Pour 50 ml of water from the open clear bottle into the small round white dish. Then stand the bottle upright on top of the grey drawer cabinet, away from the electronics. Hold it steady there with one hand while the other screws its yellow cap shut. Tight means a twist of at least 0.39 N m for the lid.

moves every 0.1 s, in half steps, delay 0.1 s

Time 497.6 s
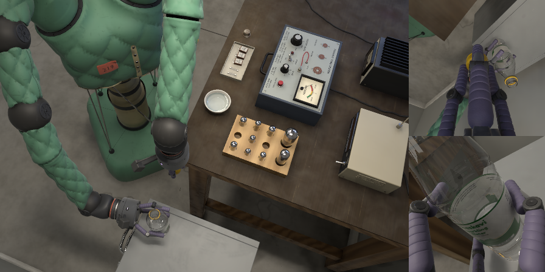C565 R478777310598506481481500402081e394700362 L486733338500600501578500437030e492620408

L443494385500478500500
L447500395500482500500
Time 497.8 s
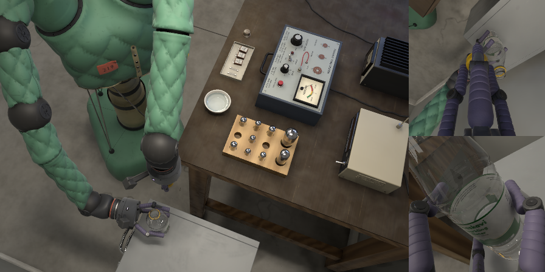C565 R478777310598506481481500402081e394700362 L480732325500600501583501444030e488625402

L456508409497486500500
L467514432
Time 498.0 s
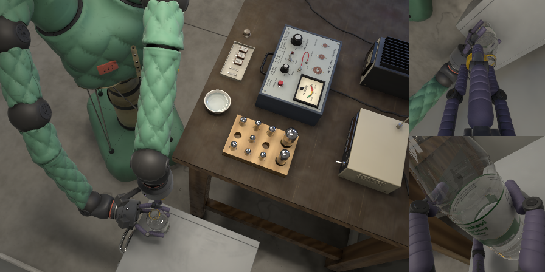C565 R478777310598506481481500402081e394699362 L476732316500600501586501448030e483633397

L479516456497496500500
L489512477
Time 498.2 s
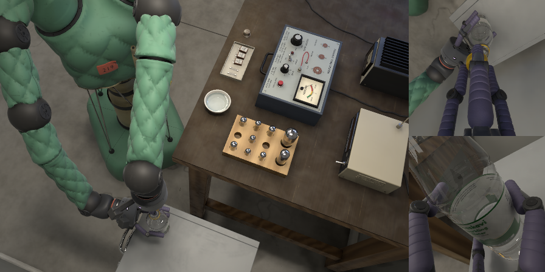C565 R478777310598506481481500402081e394699362 L473734311500600501587500450030e479640393

hold
hold
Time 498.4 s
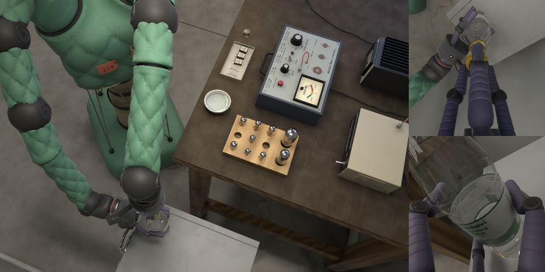C565 R478777310598506481481500402081e394699362 L472735309500600500587500450030e477644392

hold
hold
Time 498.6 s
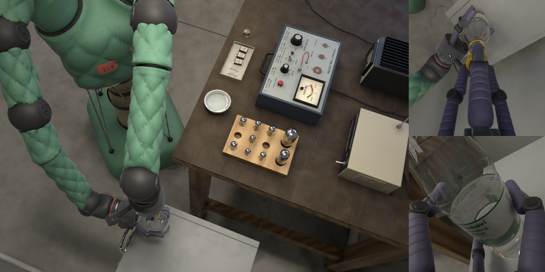C565 R478777310598506481481500402081e394699362 L472735308500600500587500450030e476645391

hold
hold
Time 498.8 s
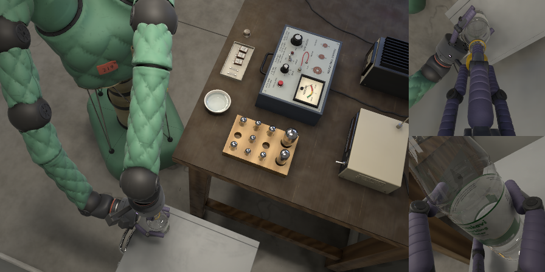C565 R478777310598506481481500402081e394700362 L472735308500600500587500450030e476645391

L503498506
hold
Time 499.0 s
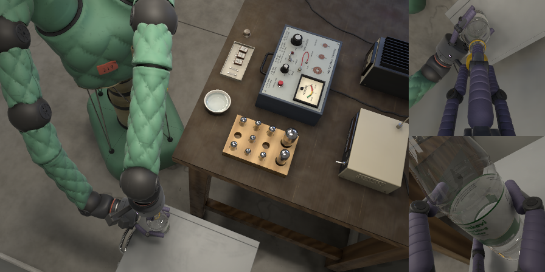C565 R478777310598506481481500402081e394700362 L472735308500600500587500450030e476645391

R500500503
hold
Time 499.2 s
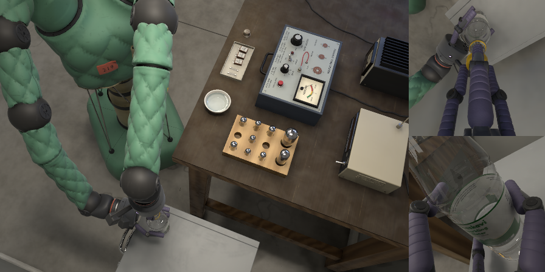C565 R478777310598506481481500402081e394700362 L472735309500600500587500450030e477645391

hold
L501504501
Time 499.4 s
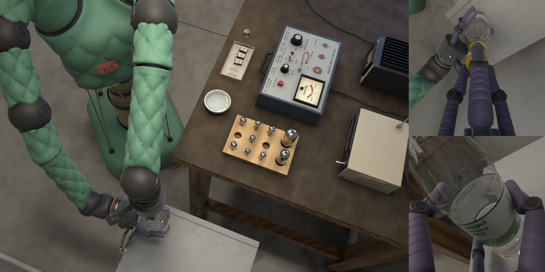C565 R478777310598506481481500402081e394700362 L472735309500600500587500450030e477645391

L501512501
L501520501
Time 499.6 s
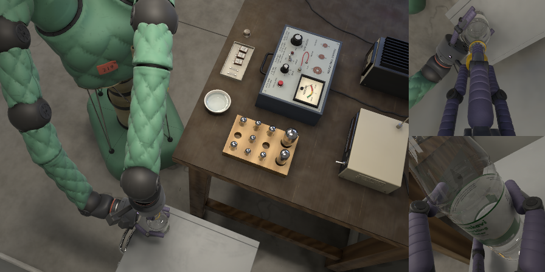C565 R478777310598506482481500402081e394700362 L472736308500600500587500450030e477645391

L501524501
L501524501
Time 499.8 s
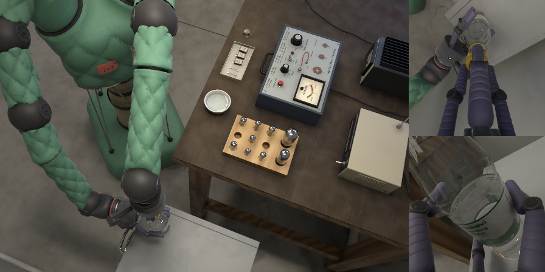C565 R478777310598506482481500402081e394700362 L472738308500600500587500450030e476646391

L501522501
L500522503
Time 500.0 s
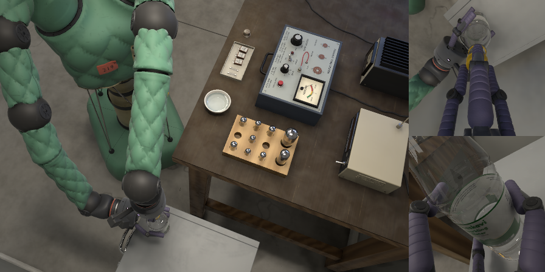C565 R478777310598506482481500402081e394700362 L472740308500600500587500450030e476648391

L500520503
L500516503
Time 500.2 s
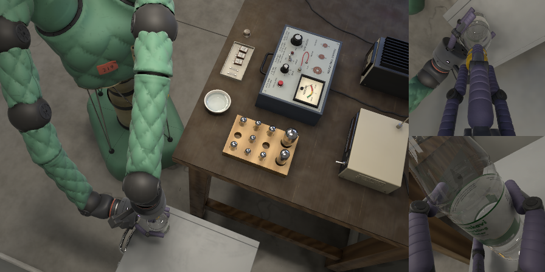C565 R478777310598506482481500402081e394700362 L472742308500600500587500450030e476649390

L500512503
hold
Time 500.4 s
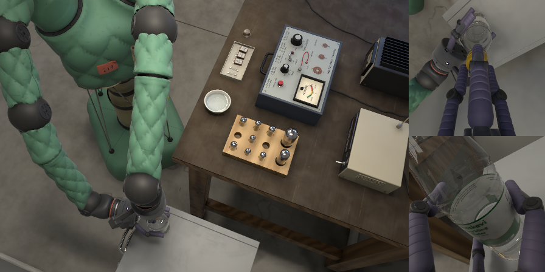C565 R478777310598506482481500402081e394700362 L472743308500600500587500450030e476650390

L501506504
hold
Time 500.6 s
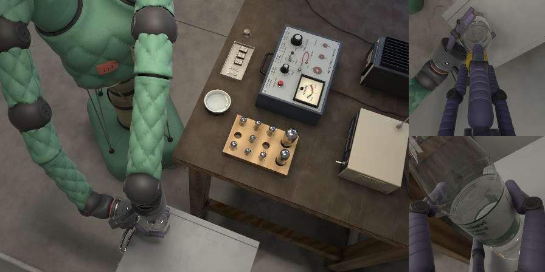C565 R478777310598506482482500402081e394700362 L472743308500600500587500450030e476651390

hold
L501506504500526500500
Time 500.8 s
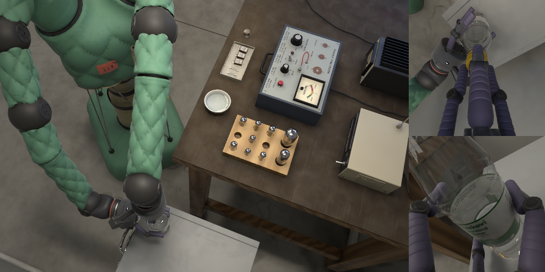C565 R478777310598506482482500402081e394700362 L472743308500600500587500450030e476651390

L501506504500556500500
L501506504500592500500
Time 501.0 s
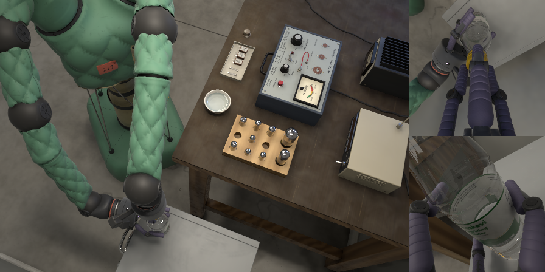C565 R478777310598506482481500402081e394700362 L472743308500600500584500446030e476651390

R500500503500500500500 L501506504499618499500
L501504504499634499500
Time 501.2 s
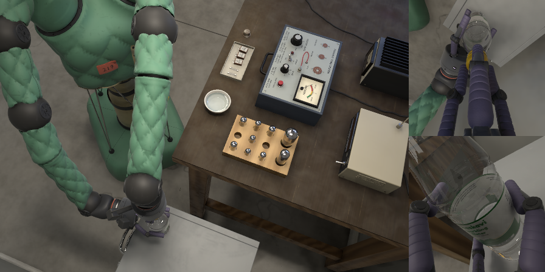C565 R478777310598506482481500402081e394700362 L472743308499600500567500426030e476651390

L501504504499642499500
L501504504499644499500
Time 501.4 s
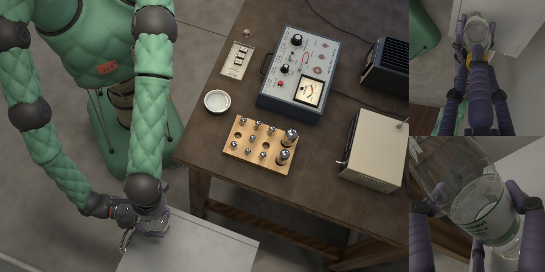C565 R478777310598506481481500402081e394700362 L472743308500600500545500411030e476651390

L501504504499646499500
L501504504499646499500
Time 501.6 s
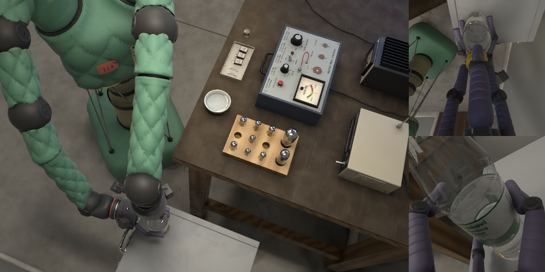C565 R478777310598506481481500402081e394700362 L472743308500600500507500400030e476650390

L500504503500646500500
L500504503500644500500
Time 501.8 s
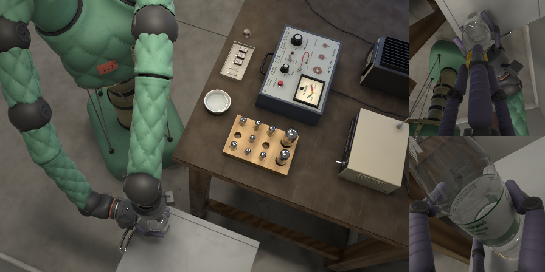C565 R478777310598506481481500402081e394700362 L472743308500600500458500409030e477650390

L500504503500644500500
L501502504497644500500
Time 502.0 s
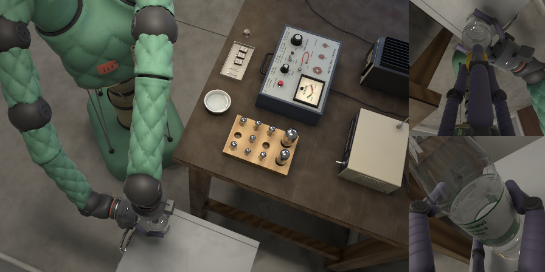C565 R478777310598506481481500402081e394700362 L472744308500600501426500432030e476650390

L501502504499646501500
L501502504499646501500
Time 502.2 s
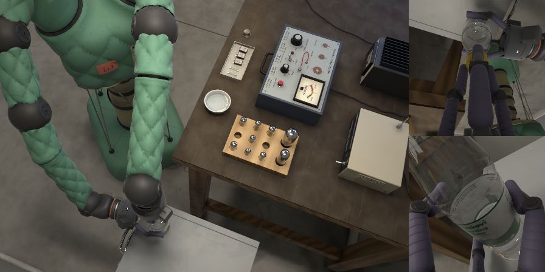C565 R478777310598506481481500402081e394700362 L472744308500600500406500466030e476650390

L500502503500646500500
L499502504499644501500
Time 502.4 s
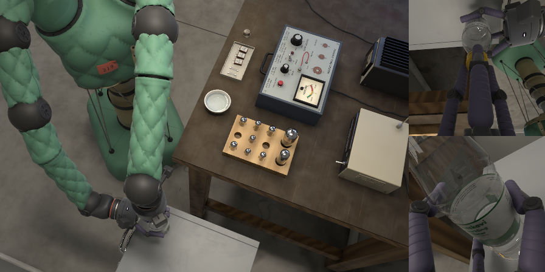C565 R478777310598506482481500402081e394700362 L473744308500600500400500506030e477650390

L499502504499644501500
L500502506499644501500
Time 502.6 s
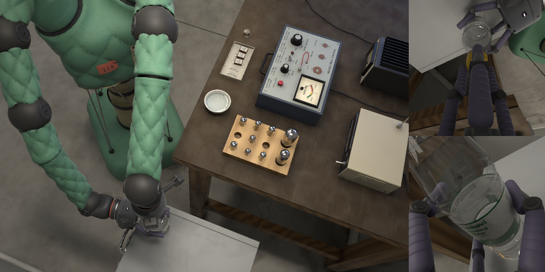C565 R478777310598506482481500402081e394700362 L472744308500600500410500544030e477650389

L501502504499646501500
L499500504500646500500
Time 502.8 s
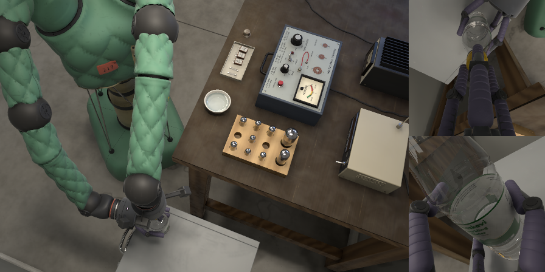C565 R478777310598506481481500402081e394700362 L472744308500600500434500575030e477649389

L500500503500646500500
L499500504500644500500
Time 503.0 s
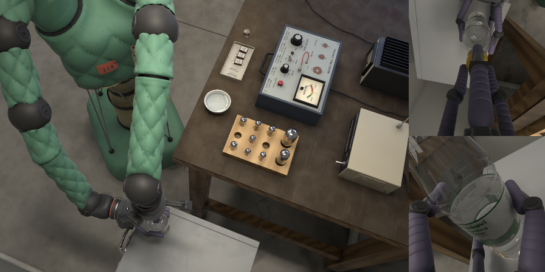C565 R478777310598506481481500402081e394700362 L472744308500600500469500595030e477649389

L501500504500640500500
L501500504501618501500
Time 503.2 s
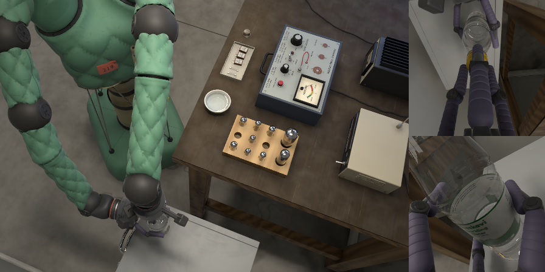C565 R478777310598506481481500402081e394700362 L472744308500600500508500600030e477649389

L501500504501590501500
L500500506501556501500
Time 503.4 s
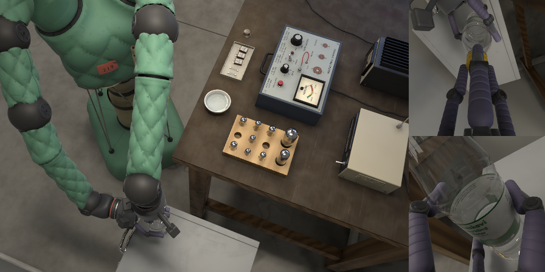C565 R478777310598506480480500402081e394699362 L472744308500600500539500592030e477649389

L500500506500530500500
hold
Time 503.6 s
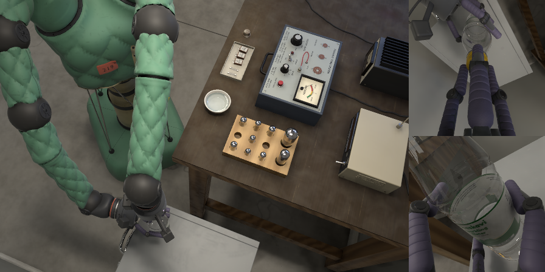C565 R478777310598506480480500402081e394699362 L472744308500600500552500586030e477649389

hold
hold
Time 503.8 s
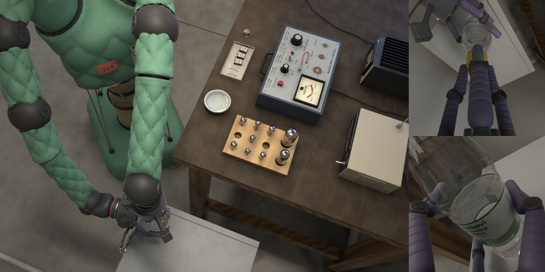C565 R478777310598506479479500402081e394699362 L472744308500600499553500585030e477649389

R500500506501496501521 L500500506501506501535
hold
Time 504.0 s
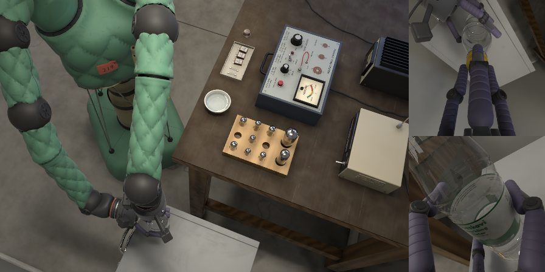C565 R478777310598506479479500402081e394699362 L472744308500600499553500585030e477649389

hold
hold
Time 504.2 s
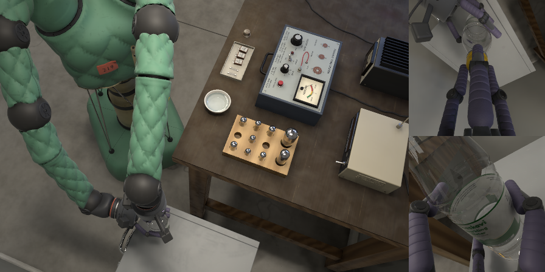C565 R478777310598506479479500402081e394699362 L472744308500600500554500584030e477649389

L501496504500502500500
hold
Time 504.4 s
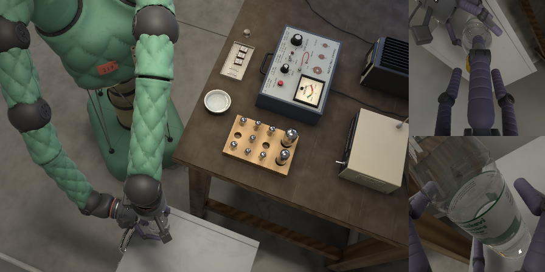C565 R478778310598506480480501402102e394699362 L472745308500600500555500583054e477649389

R499496504 L501492504
R489496506 L500482503
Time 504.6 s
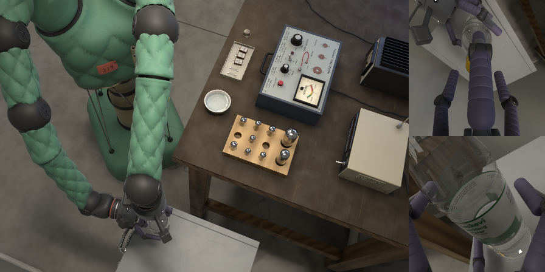C565 R478778310598506481481501402102e394699362 L472744308500600500555500583065e477649389

R473494507 L500466503
R453492512 L501436507
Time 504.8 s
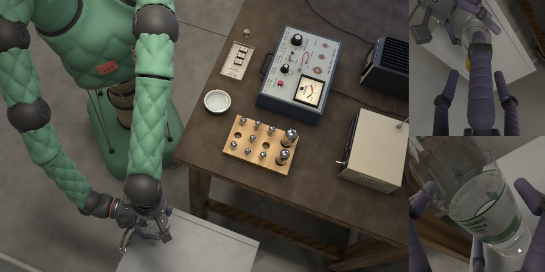C565 R477778311598506481481501402102e394699362 L472744308500600500555500583065e477649389

R436490518 L501410516
R422484521 L504394541
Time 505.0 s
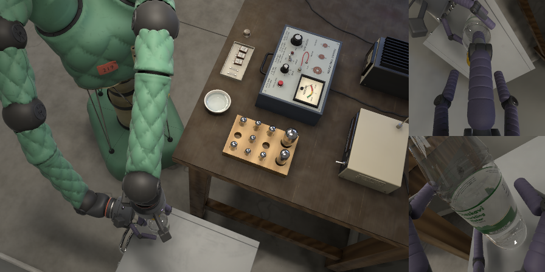C565 R475778311598507481481500402102e391698361 L472741308500600500555500583065e477646390

R411476520 L504394569
R402468520 L505406591
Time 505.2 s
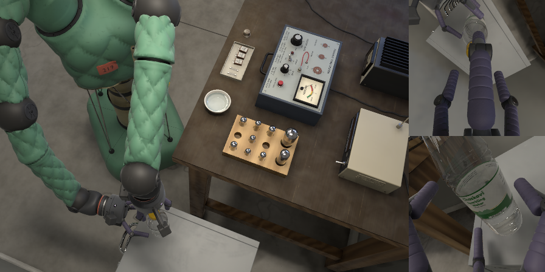C565 R469777312598506481481500402102e387696360 L472733310500600500555500583065e478638392

R399460520 L505422599
R416464518 L505442585
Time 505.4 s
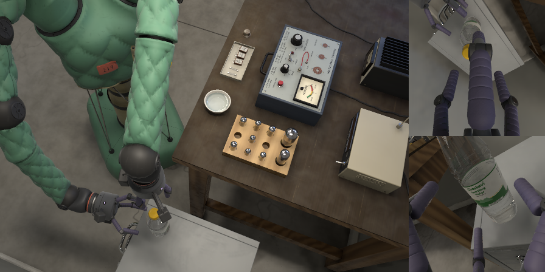C565 R459774314598507481481500402102e381692359 L473723318500600499555500583065e481627397

R438472514 L504460564
R466484508 L503478537
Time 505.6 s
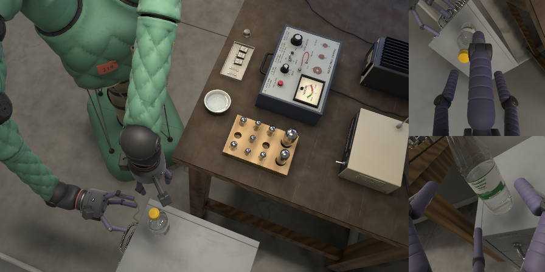C565 R452771315598507481480500402102e375688359 L473718325500600499555501583065e483618402

R484490504
hold
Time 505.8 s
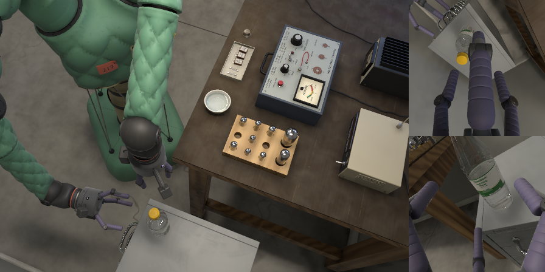C565 R449771316598507481481500402102e372686359 L473717328500600500555500583065e484614405

L501496504
hold
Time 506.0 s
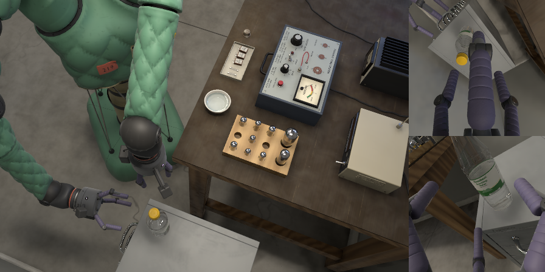C565 R449770316598507481481501402102e371686359 L473717328500600500555500583065e484614405

hold
hold
